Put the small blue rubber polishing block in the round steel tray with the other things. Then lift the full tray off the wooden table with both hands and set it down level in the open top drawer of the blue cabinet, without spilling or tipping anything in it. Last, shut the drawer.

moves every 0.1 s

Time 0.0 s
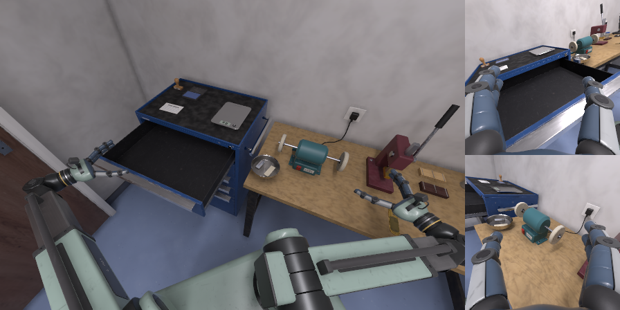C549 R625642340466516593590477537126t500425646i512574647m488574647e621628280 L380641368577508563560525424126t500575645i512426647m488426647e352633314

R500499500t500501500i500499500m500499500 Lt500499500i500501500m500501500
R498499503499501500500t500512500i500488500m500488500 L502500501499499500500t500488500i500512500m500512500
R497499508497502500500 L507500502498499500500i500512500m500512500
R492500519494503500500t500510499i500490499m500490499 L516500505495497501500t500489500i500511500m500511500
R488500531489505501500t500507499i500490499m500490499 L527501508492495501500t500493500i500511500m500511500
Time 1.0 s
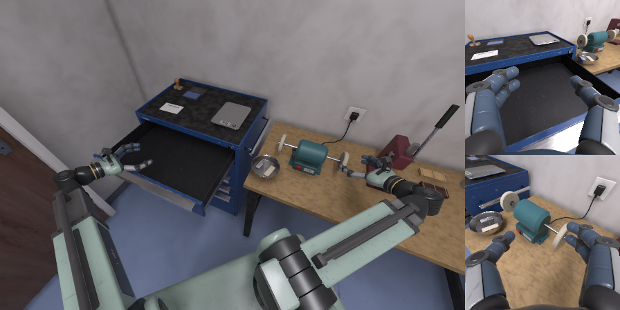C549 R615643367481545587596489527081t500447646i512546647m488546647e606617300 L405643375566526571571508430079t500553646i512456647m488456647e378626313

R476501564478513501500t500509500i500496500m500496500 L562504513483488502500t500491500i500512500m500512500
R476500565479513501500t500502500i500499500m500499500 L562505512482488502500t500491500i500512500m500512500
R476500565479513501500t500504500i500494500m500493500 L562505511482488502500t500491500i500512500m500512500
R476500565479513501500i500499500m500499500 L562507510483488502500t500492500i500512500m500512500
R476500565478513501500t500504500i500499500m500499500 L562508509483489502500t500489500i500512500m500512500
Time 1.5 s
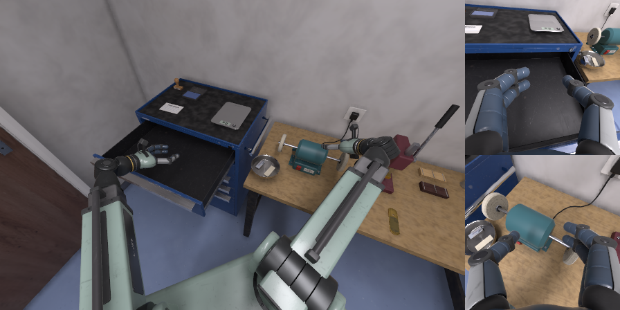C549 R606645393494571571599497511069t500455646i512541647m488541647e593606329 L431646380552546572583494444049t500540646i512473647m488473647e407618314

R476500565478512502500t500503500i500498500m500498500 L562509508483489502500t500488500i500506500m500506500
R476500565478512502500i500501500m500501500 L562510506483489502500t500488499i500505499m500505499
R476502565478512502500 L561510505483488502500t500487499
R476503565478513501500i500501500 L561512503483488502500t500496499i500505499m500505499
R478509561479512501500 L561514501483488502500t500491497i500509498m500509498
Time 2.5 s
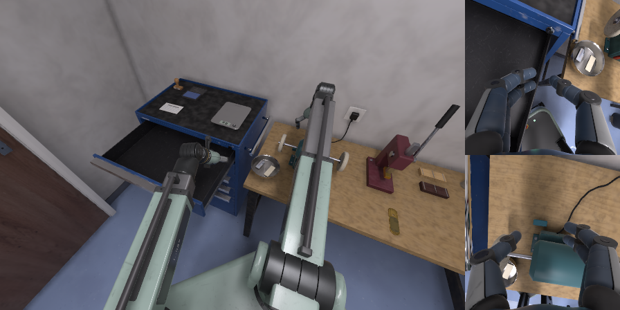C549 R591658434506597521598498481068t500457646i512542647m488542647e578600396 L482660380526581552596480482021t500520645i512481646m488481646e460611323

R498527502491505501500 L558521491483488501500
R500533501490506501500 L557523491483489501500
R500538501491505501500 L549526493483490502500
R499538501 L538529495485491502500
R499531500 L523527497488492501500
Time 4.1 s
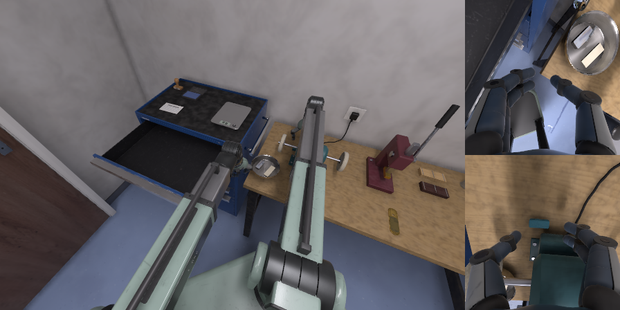C549 R591678434506599510597497475068t500457646i512542647m488542647e578617404 L505676377516594530598481507023t500521645i512480646m488480646e486618335

hold
R498498500
L499498499
hold
R499498499
L499499500
R499499500i500499500m500499500
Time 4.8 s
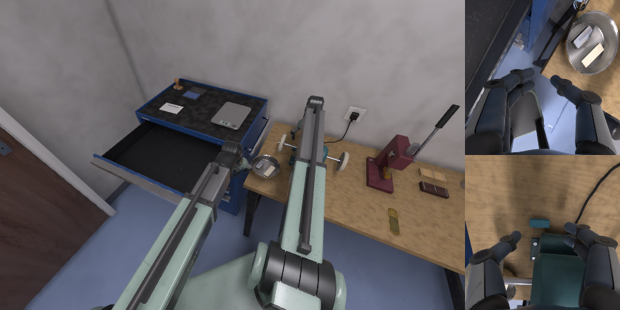C549 R590678434506599510597497475068t500457646i512542647m488542647e578617404 L505676377516594530598481507023t500521645i512480646m488480646e486618335

R499502501500502501500t500505500i500496500m500496500
R498506501500505501500t500501500i500499500m500499500
R498512502500508502500t500507500i500495500m500495500
R497517502500509502500t500500499i500499500m500499500
R497517502500506502500t500499500i500501500
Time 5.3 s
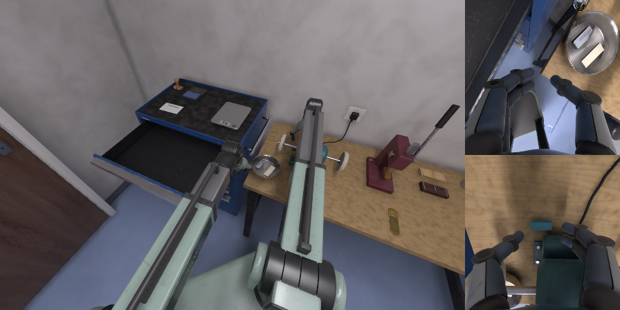C549 R590682435505599509594499467060t500461645i512538647m488538647e578620405 L505676377516594530598481507023t500521645i512480646m488480646e486618335

R498514500t500498500i500501500m500501500
Ri500501500
R499502500m500501500
hold
R499499500
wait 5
R499499500
R499500500
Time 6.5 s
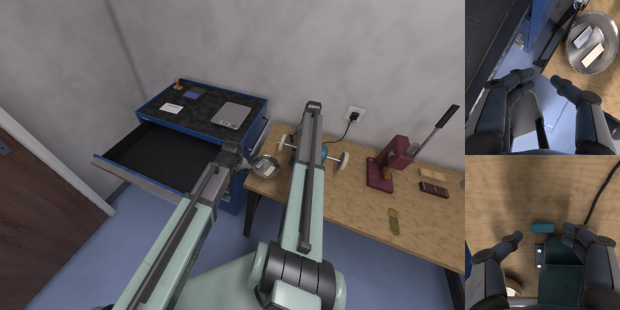C549 R589685435504599509594500465062t500460645i512539647m488539647e579623406 L505676377516594530598481507023t500521645i512480646m488480646e486618335

R499501500
R499502499e500503499 Le500501500
R499502499
R500503499e500505499 Le500501500
R500503500
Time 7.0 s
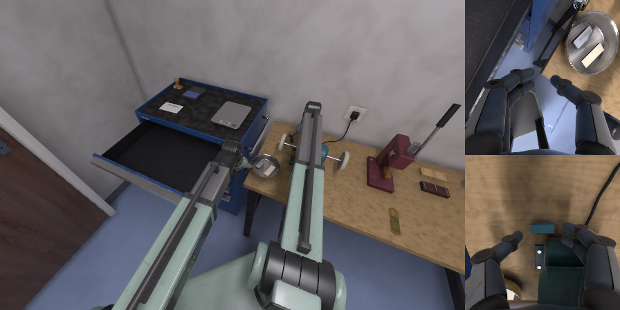C549 R589686435504599509594500465062t500460645i512539647m488539647e578623406 L505675377516594530598481507023t500521645i512480646m488480646e486617335

R500504500e501505499 Le500501500
R499504500e500505499 Le500501500
R499504500e500506499 Le500501500
R499505500e500507499 Le500502500
R499505500
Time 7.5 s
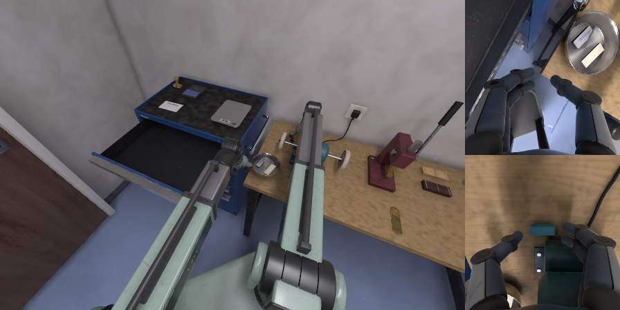C549 R594691435504599509594500465062t500460645i512539647m488539647e583628406 L509678377516594530598481506023t500521645i512480646m488480646e490620335

R499505499
R499505499e500506499 Le500501500
R499505499
R499506500e500507499 Le500502500
R499505500e500506499 Le500501500
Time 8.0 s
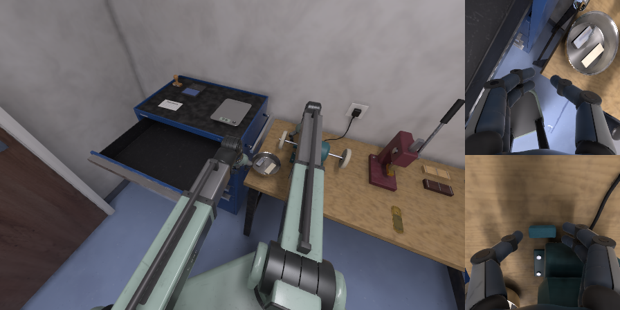C549 R593685438504599509594500465062t500460645i512539647m488539647e582622409 L509669380516594530598481507023t500521645i512480646m488480646e490612338

R499505500e500507499 Le500502500
R499504500
R500504500
R500503500e500504499 Le500501500
R500504499
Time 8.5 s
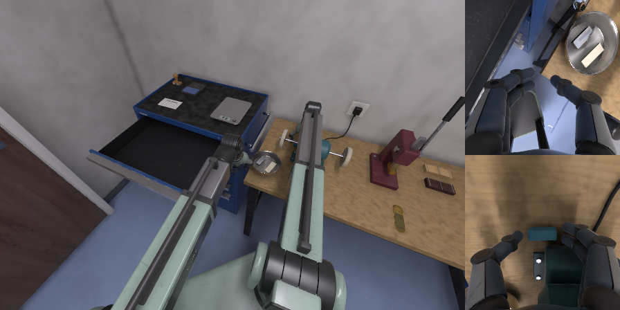C548 R593685439504599509594500466062t500460645i512539647m488539647e582622409 L509667379516594530598481508023t500521645i512480646m488480646e490610337

R499503499e500505499 Le500502500
R499502499
R499501500
R499500500
hold
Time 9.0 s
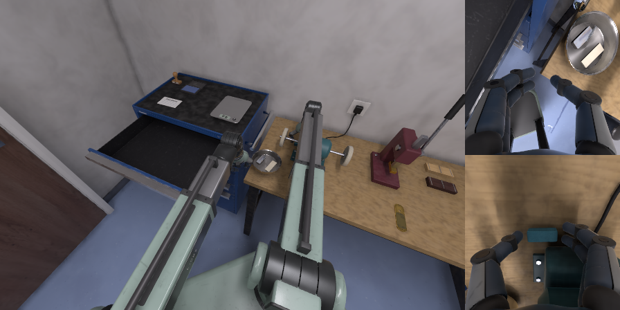C549 R592684437504599509594500466062t500460645i512539647m488539647e581622407 L507665378516594530598481507023t500521645i512480646m488480646e489608336

hold
hold
Rt500504500i500496500m500496500
Rt500512500i500488500m500488500
Rt500512500i500488500m500488500
Rt500501500i500499500m500499500
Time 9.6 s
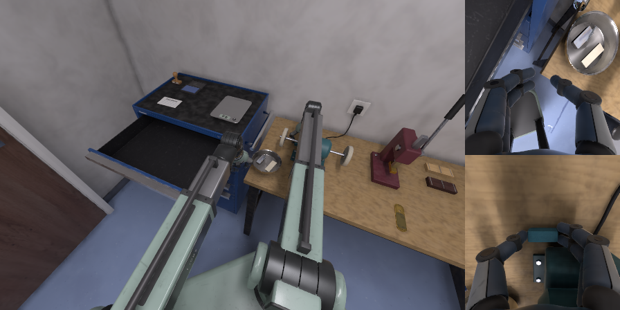C549 R592684437504599509594500466045t500468646i512530647m488531647e581622407 L507665378516594530598481507023t500521645i512480646m488480646e489608336

Rt500503499i500499499m500498499
Rt500507498i500497499m500495499
Rt500512497i500492498m500491498
Rt500510498i500493499
Ri500494499m500489498
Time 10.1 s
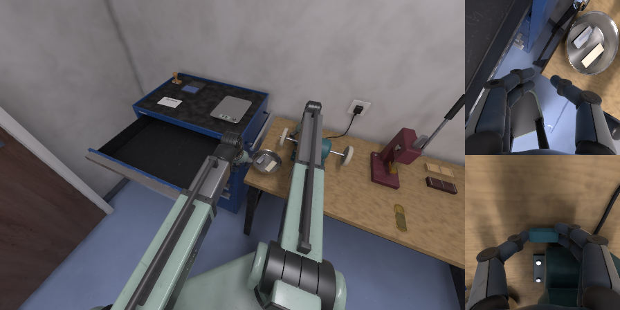C549 R592684437504599509594500466041t500471645i512526645m488532646e581622407 L507665378516594530598481507023t500521645i512480646m488480646e489608336

Rm500488498
Rt500509498i500497500
Ri500498500
hold
R499497500 Lt500499500i500501500m500501500
R499493500 Lt500493498i500505499m500505499
